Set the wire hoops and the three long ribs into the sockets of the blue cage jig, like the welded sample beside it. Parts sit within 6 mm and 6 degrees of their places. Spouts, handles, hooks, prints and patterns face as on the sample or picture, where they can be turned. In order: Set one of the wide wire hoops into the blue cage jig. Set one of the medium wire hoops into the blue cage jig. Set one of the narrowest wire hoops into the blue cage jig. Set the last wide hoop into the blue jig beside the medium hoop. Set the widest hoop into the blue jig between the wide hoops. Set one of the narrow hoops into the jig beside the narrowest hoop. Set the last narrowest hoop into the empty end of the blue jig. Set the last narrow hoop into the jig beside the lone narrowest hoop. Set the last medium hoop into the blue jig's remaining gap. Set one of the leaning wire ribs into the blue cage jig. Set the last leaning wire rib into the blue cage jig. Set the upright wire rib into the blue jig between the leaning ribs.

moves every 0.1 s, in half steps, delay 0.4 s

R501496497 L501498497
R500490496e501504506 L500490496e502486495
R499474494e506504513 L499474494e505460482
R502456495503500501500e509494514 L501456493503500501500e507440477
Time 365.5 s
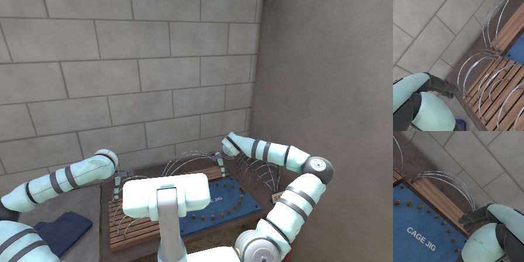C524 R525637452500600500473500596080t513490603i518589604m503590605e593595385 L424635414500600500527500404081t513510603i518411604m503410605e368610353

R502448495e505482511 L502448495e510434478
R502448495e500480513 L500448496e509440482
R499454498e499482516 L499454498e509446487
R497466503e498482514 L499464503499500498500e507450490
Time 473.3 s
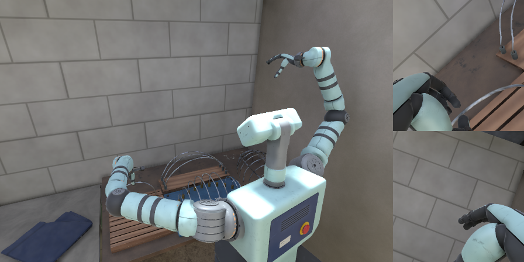C524 R590535513437570534482445581080t513490603i518589604m503590605e656583473 L416679480515599499536494407007t514474590i515447592m505464562e436627387

hold
hold
L504496498
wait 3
L499500498t500496500i500505500
L498502496
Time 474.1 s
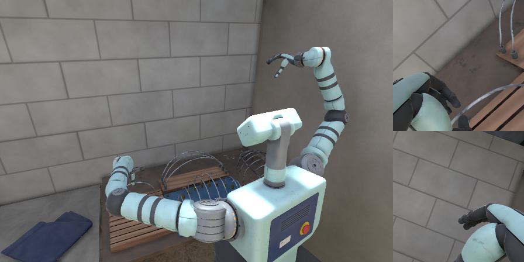C524 R590535513437570534482445581080t513490603i518589604m503590605e656583473 L416679480515599499536494407007t514474590i515447592m505464562e436627387

hold
Lt500497500i501505500
Li501505500
Lt500498500i501505500
Lt500497500i500505499
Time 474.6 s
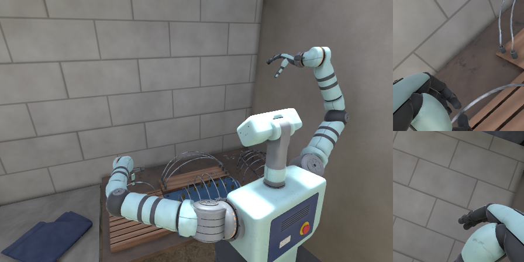C524 R590535513437570534482445581080t513490603i518589604m503590605e656583473 L416679479515599499536494407002t514471590i515450592m505464562e436628387

Lt500498498i500503498
Lt502490494i502510493m500500498
Lt503483489i504515488m500500497
L499496498t503482488i504516487
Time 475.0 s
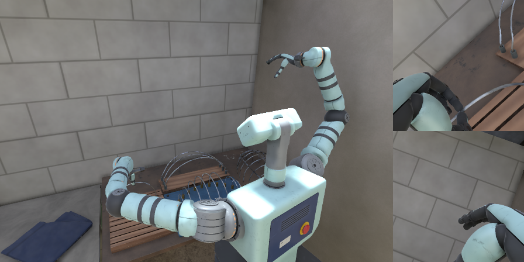C524 R590535513437570534482445581080t513490603i518589604m503590605e656583473 L416679479515599499536494407000t514469591i516455592m505464562e436628387

L499488498i504516488m500500497
L502474499t503482489m500500497
L502458499500502500500
L503442497500506500500t503482488m500500497e500472504
L508424498500518500500e503468507
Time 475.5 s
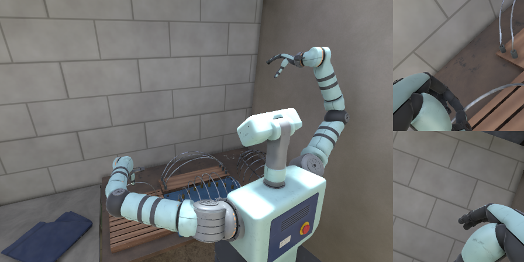C524 R590535513437570534482445581080t513490603i518589604m503590605e656583473 L416679479514599499536494407000t515467589i516457591m506464559e436628387

L516412501500528500500e506470513
L530406504500534500500i504517487m500499498e507468521
L546408503500536500500
L564416505502538499500
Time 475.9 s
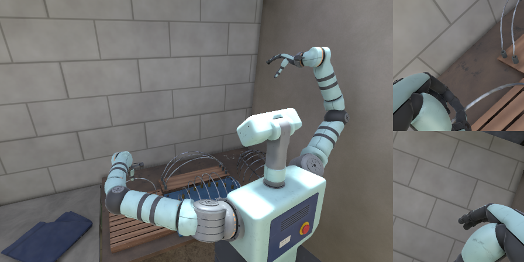C524 R590535513437570534482445581080t513490603i518589604m503590605e656583473 L416671480515599499534494406000t515467590i516457591m506464556e436623387

L579430508502538499500
L588444510499536498500
L597454510499536498500
L599466509502538499500
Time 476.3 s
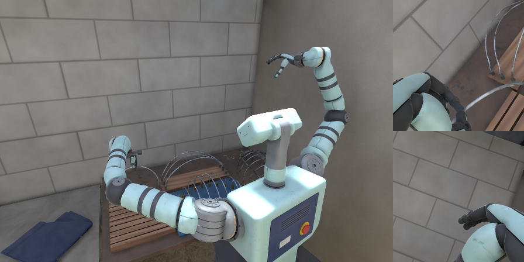C524 R590535513437570534482445581080t513490603i518589604m503590605e656583473 L424650481513599495507494400000t515467590i516457591m506463554e438615390

L601474508502538499500
L604480509499536498500
L604486511499536498500
L606492510501538497500e523496540
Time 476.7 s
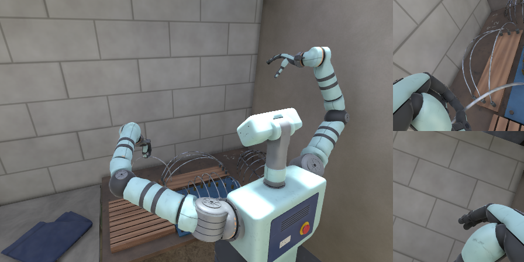C524 R590535513437570534482445581080t513490603i518589604m503590605e656583473 L444638483512599492478494403000t515467590i516457591m506463553e440612395

L605494508502538499500
L604496509502536499500
L604496509501536497500
L603498507501536497500
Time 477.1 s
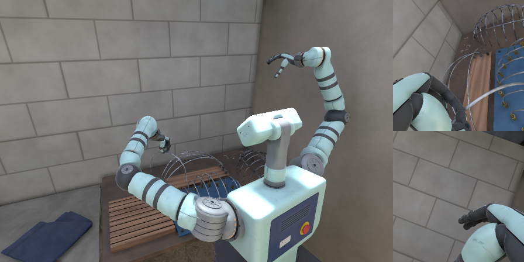C524 R590535513437570534482445581080t513490603i518589604m503590605e656583473 L464635486510599489455495411000t515467590i516457591m506463553e443611401

L605498508502536499500
L605496508502538499500
L605498507502538499500
L603500507502536499500
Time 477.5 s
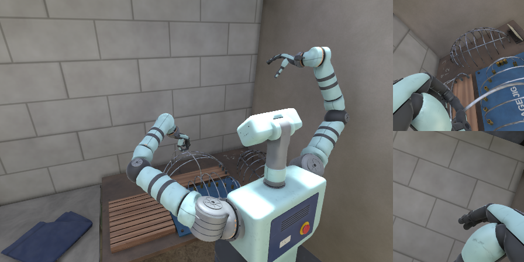C524 R590535513437570534482445581080t513490603i518589604m503590605e656583473 L487635489507599488431496427000t515467590i516457591m506463553e449611411

L603504507499532498500
L598522507500520500500
L591540506
L572562504
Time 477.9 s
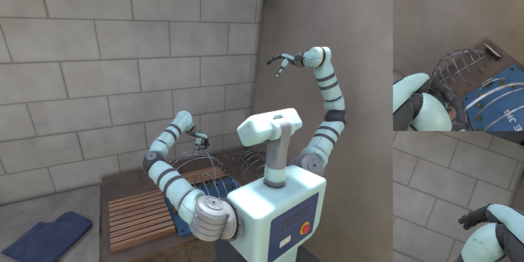C524 R590536513437570534482445581080t513490603i518589604m503590605e656583473 L513635492503599487412496453000t515467590i516457591m506463553e465611427

L552580502e521544512
L531588501
L517584499
L507572497
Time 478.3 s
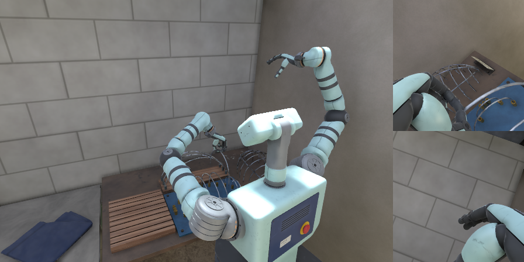C524 R590536513437570534482445581080t513490603i518589604m503590605e656583473 L532640495501599486407496465000t515467590i516457591m506463553e474614433

L501558497
L498540496
L500524496
L500510496
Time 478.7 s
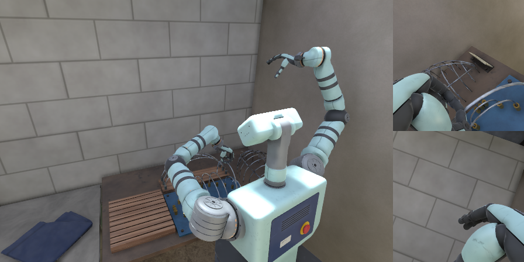C524 R590536513437570534482445581080t513490603i518589604m503590605e656583473 L541660496501599486407496464000t515467590i516457591m506463553e478624435

hold
hold
hold
hold
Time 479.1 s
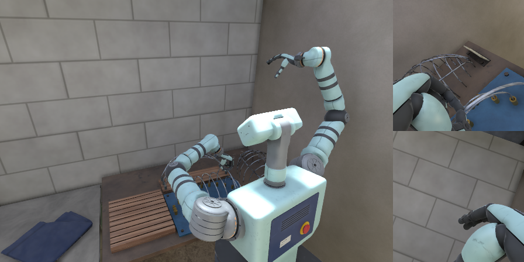C524 R590536513437570534482445581080t513490603i518589604m503590605e656583473 L541670496501599486407496464000t515467590i516457591m506463553e478631435

hold
L497496497
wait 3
L503502497502500499500
L505508497504500500500
L504508498
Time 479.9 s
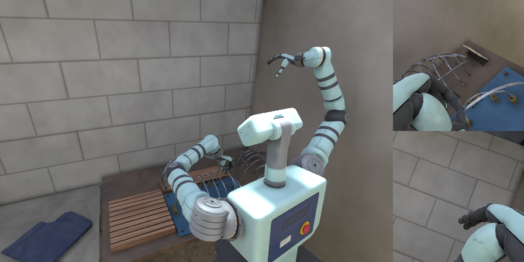C524 R590536513437570534482445581080t513490603i518589604m503590605e656583473 L541670496501599486407496464000t515467590i516457591m506463553e478631435

L501506497503500501500
L498504496
L498504496
L500506496
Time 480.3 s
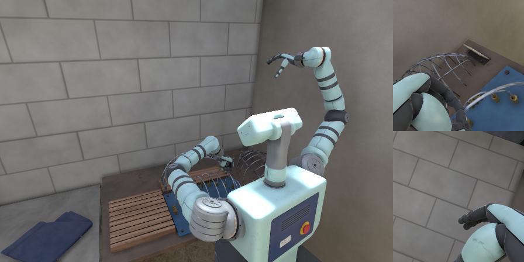C524 R590536513437570534482445581080t513490603i518589604m503590605e656583473 L541672496501599488407497464000t515467590i516457591m506463553e478632435

L500506496
L498508496
L496510495
L496514495
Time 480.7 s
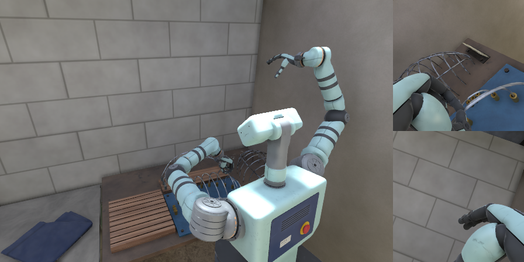C524 R590536513437570534482445581080t513490603i518589604m503590605e656583473 L541674496501599489407497464000t515467590i516457591m506463553e478634434

L498514496
L498512496
L498508496
L499504498
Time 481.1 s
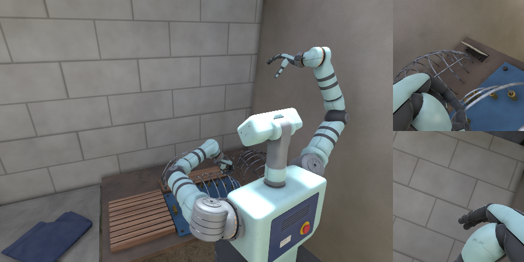C524 R590536513437570534482445581080t513490603i518589604m503590605e656583473 L541676496501599489407497464000t515467590i516457591m506463553e477635434

hold
hold
hold
L500498496t501490495i502509494
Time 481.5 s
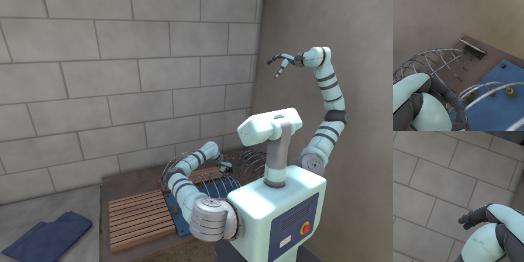C524 R590536513437570534482445581080t513490603i518589604m503590605e656583473 L541680496501599489407497464000t515467590i516457591m506463553e478637434

L500500496t501500500i500501500
Lt500501500i500499500
Lt500502500i500498500
Lt500502500i500498500
Lt500503500i499497500
L498496496t500508501i499491500m500501503
L498490496t500508501i499491500m500501506
L501480497t500504500i499494500m500501506
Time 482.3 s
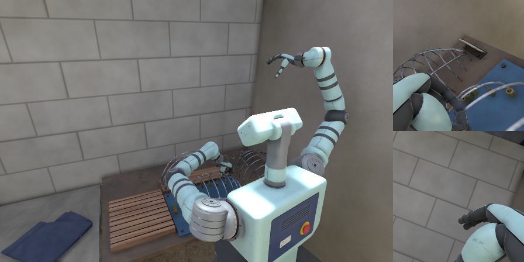C524 R590536513437570534482445581080t513490603i518589604m503590605e656583473 L541680496501599489407497464000t514469590i516455592m506463553e478637434

L501468497t501499500i500499500m500500505
L500448496t500498500m500500504
L498432496
L498424496
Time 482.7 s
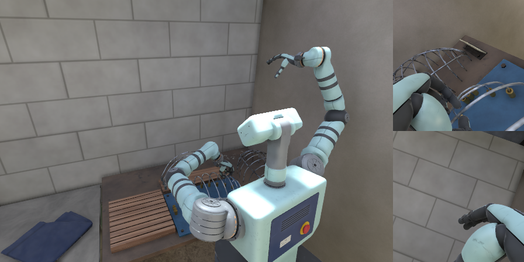C524 R590536513437570534482445581080t513490603i518589604m503590605e656583473 L541679495501599489407497464008t514476591i515447592m506464557e477637434

L500424496e502450504
L501440497
L499460498
L498480496
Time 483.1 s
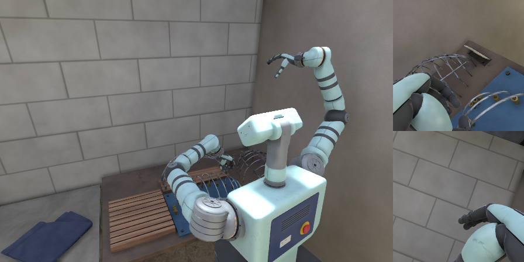C524 R590535513437570534482445581080t513490603i518589604m503590605e656583473 L541667496501599489407497464006t514474591i515447592m506464562e477631434

L498492496
hold
hold
B500500499
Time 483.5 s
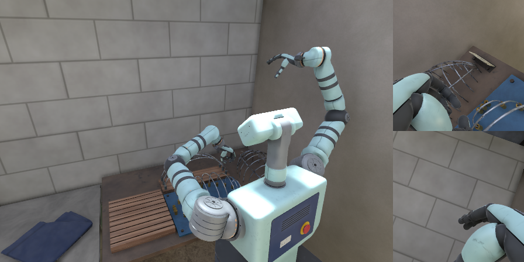C524 R590536513437570534482445581080t513490603i518589604m503590605e656583473 L541656495501599489407497464006t514474591i515447592m506464562e477622435

B500500493
B500501481
B500502467
B500503454
B500504443
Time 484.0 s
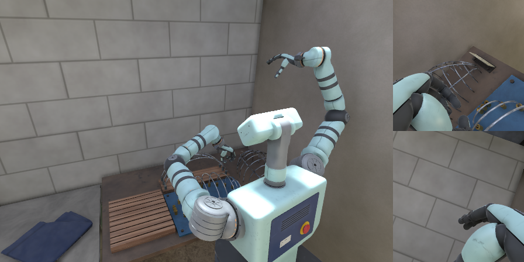C524 R590536513438570534483445581080t513490603i518589604m503590605e656583473 L541656496501599489407497464006t514474591i515447592m506464562e477622435

B500504436
B500504431
B500504428
B500504428
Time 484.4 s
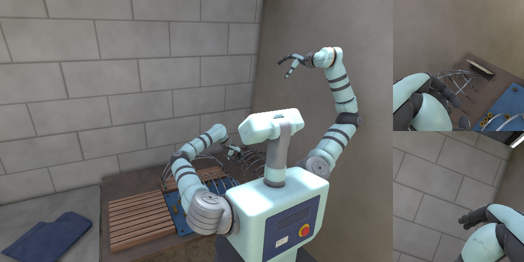C524 R604536509442570541492445583080t513490603i518589604m503590605e663583463 L553656497500599489403497475006t514474591i515447592m506464562e482622443

B500504431
B500504437
B500503446
B500502457
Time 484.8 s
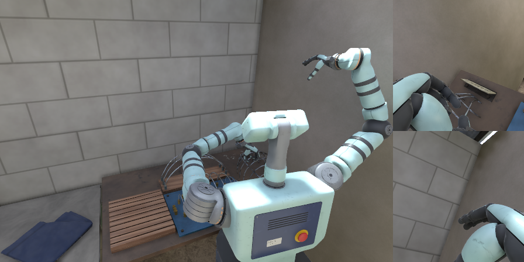C524 R628536497452570553510445583080t513490603i518589604m503590605e676583441 L576656496497599489400497496006t514474591i515447592m506464562e494622458

B500502469
B500501483
hold
hold
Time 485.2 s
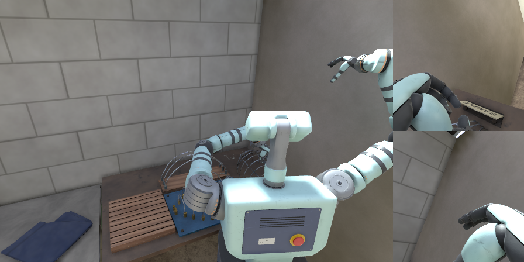C524 R646535483462570561525445579080t513490603i518589604m503590605e683583417 L594656492495599490401497515006t514474591i515447592m506464562e508622470

B500500500
L496498502502500499500
L494500511506496499500
L491502528513494499500
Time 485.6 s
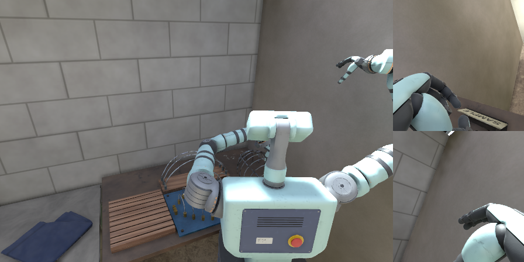C524 R650536479465570562528445578080t513490603i518589604m503590605e684583410 L599656490495599490402497519006t514474591i515447592m506464562e513622473

L486506546520492500500
L480508567528488498500
L473506583536484497500
L464502598544484499500e476492500
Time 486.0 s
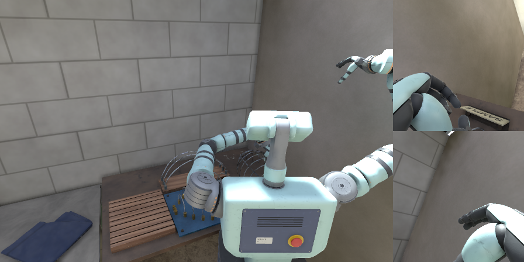C524 R650536479465570562528445578080t513490603i518589604m503590605e684583410 L598656493495600493402496517006t514474591i515447592m506464562e512622473

L451498613551484501500e475490503
L439488625559486503500e472494502
L427478633567488506500e470496503
L416464636573490510500e464496499
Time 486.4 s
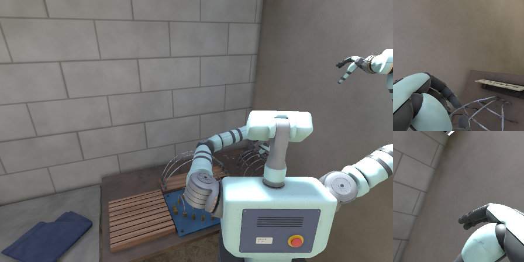C524 R650536479465570562528445578080t513490603i518589604m503590605e684583410 L594659510496599515400495507006t514474591i515447592m506464562e509623474

L402452636578494517500e462496498
L393436627583498523500e457494498
L389426613586502533500e456496496
L390416595586508542500e455498494
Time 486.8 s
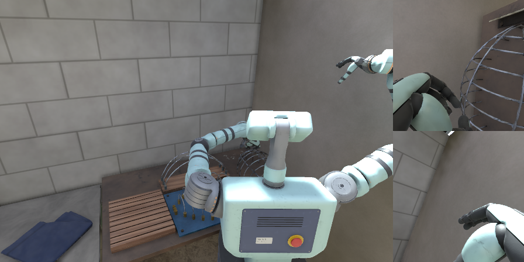C524 R650536479465570562528445578080t513490603i518589604m503590605e684583410 L579656540488582556401490494006t514474591i515447592m506464562e502621474

L392412577585514551500e452496491
L400420555581518561500e455498492
L409430536575520571500e452500487
L420444517568524581500e456496490
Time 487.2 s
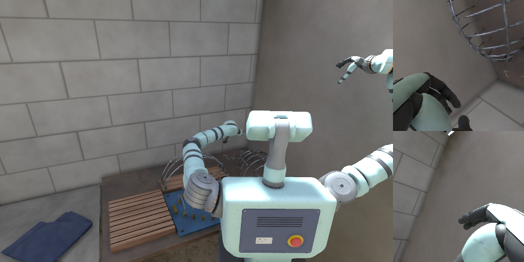C524 R650536479465570562528445578080t513490603i518589604m503590605e684583410 L556640568477531592404476484006t514474591i515447592m506464562e493620473

L439462502563528592500
L468480488559532607500
L495498476559536622500
L509514467559540631500
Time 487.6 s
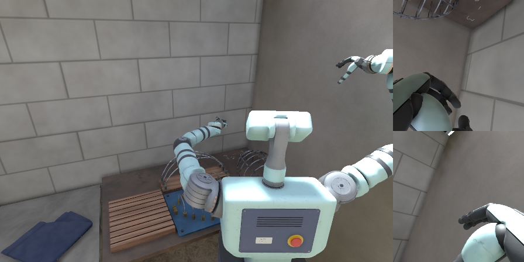C524 R650536479465570562528445578080t513490603i518589604m503590605e684583410 L535622579494467594421444475006t514474591i515447592m506464562e482618471

L508534465553542634500e493478494
L492550468546542633500e496482495
L469562472540540629500e495480494
L448562478532538622500e497478495
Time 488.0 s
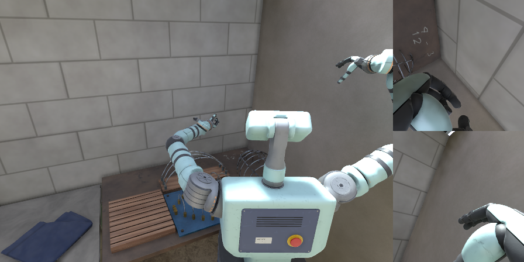C524 R649535479465570562528445578080t513490603i518589604m503590605e684583410 L533621574565456562488414451006t514474591i515447592m506464562e474614467

L428558483524534614500e496486495
L414548487517530607500e497484495
L406538488511526599500e501482497
L407526490506522588500e500488496
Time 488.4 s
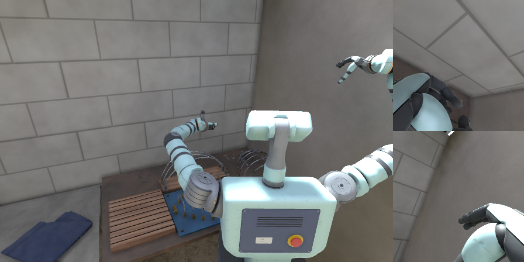C524 R650536479465570562528445578080t513490603i518589604m503590605e684583410 L528636567591526531540450424006t514474591i515447592m506464562e472609466

L412516490503518578500e501488497
L419508491501514568500e501488497
L429498493499510555500e502492499
L442494494498508543500e500498500
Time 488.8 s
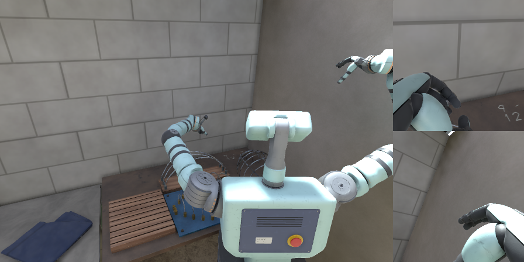C524 R649535479465570562528445578080t513490603i518589604m503590605e684583410 L507647565555581520546491412006t514474591i515447592m506464562e470605464

L457494493497506532500
L475494494498502519500
L489496496500500509500
hold
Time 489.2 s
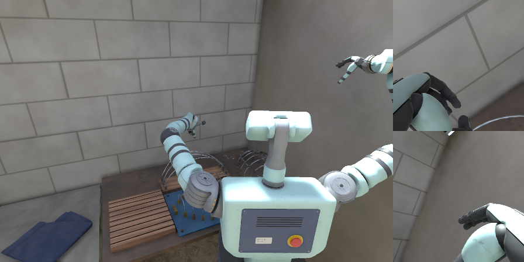C524 R649535479465570562528445578080t513490603i518589604m503590605e684583410 L490649563517597515538508408006t514474591i515447592m506464562e469603463

L499498498500500500500
hold
hold
L500508496
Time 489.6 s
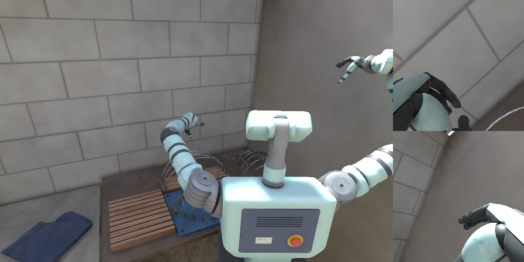C524 R649535479465570562528445578080t513490603i518589604m503590605e684583410 L486649563508599514536511407006t514474591i515447592m506464562e470602463

L500524496
L500548496
L502572495
L502582495
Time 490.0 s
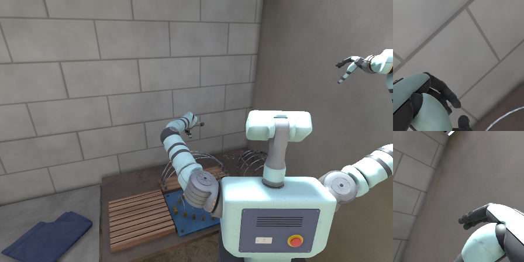C524 R649535479465570562528445578080t513490603i518589604m503590605e684583410 L486650563508599514536511407006t514474591i515447592m506464562e470603463

L500582496
L500574496
L499562498
L497550499
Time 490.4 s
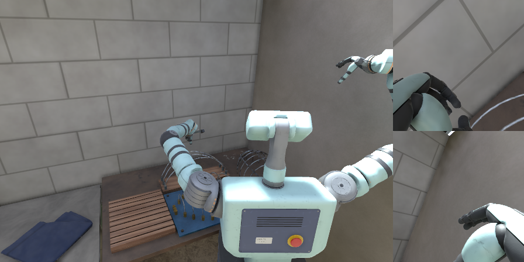C524 R649535479465570562528445578080t513490603i518589604m503590605e684583410 L487662562508599514536511407006t514474591i515447592m506464562e469607464

L497540499
L499530498
L500518500
L499510498
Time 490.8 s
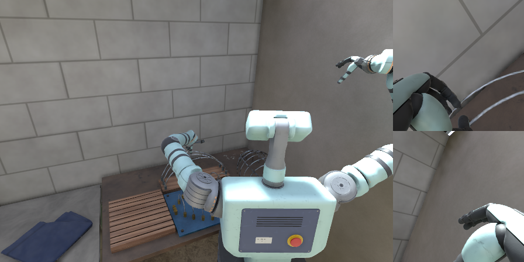C524 R649535479465570562528445578080t513490603i518589604m503590605e684583410 L487678562508599514536510407006t514474591i515447592m506464562e470615466

hold
hold
L499496498
hold
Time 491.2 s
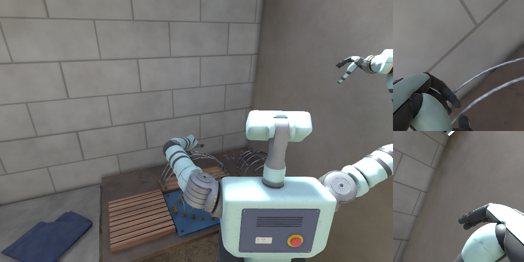C524 R649535479465570562528445578080t513490603i518589604m503590605e684583410 L487685563508599514536510407006t514474591i515447592m506464562e471620467

Lt500498500i500503500
Lt500496500i500505500
hold
Lt500497500i500505500
Lt500497500i500505500
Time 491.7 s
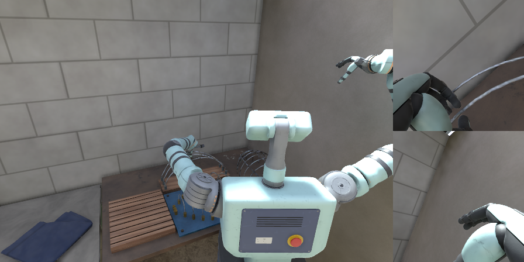C524 R649535479465570562528445578080t513490603i518589604m503590605e684583410 L487685563508599514536511407006t514474591i515447592m506464562e471621467

Lt500497500i500505500
Lt500496500i500500499
Lt500496500i500499500
Lt500500499i500502499
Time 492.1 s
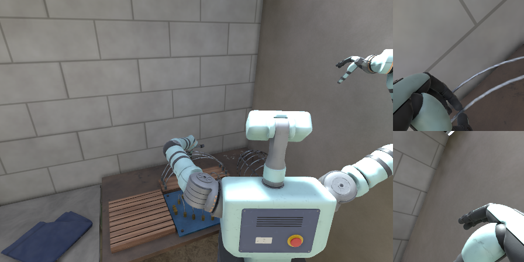C524 R649535479465570562528445578080t513490603i518589604m503590605e684583410 L487685563508599514536511407000t514471591i515453592m506464562e471621467

Lt501493495i502510495m500500499
Lt503487490i504517489m500500497
Lt503482487i504518486
Lt503483488m500500497
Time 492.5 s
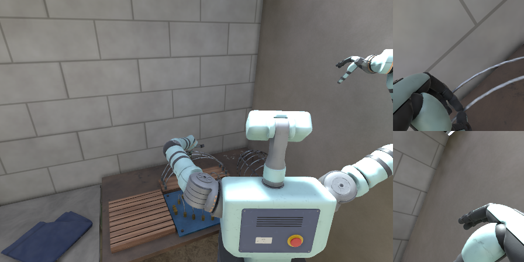C524 R649535479465570562528445578080t513490603i518589604m503590605e684583410 L487685563508599514536511407000t514467591i515453592m506464562e471621467

Lt503482488m500500497
Li504518486
Lm500500497
hold
hold
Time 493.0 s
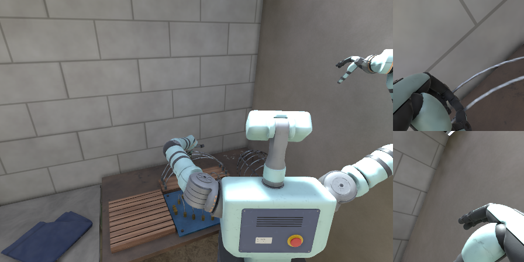C524 R649535479465570562528445578080t513490603i518589604m503590605e684583410 L487685563508599514536511407000t515467590i516456591m506464558e471621467

L498494496m500500498
L498488496
L499482498
L501480497m500499499
L500480496
L500480496499500498500
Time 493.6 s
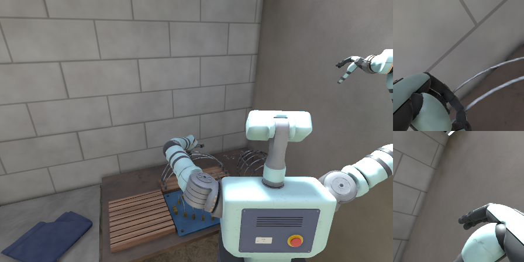C524 R649536479465570562528445578080t513490603i518589604m503590605e684583410 L486684563508599514536511407000t515467590i516456592m506464555e471620467

L502482490497500497500
L503482483494500496500
L506480475489500496500
L512478468487500495500
